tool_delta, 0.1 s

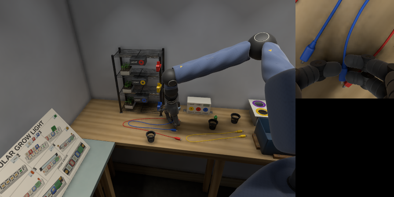R 117 808 943, 8 99 14, -32 -10 94, 5, tips 0 -17 158, 15 8 159, -15 12 160. Base. Camera 820, -3 55 84, 100 5 0

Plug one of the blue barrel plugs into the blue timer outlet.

R483483468500501493495t500510494i500492495m500491495 B500500500
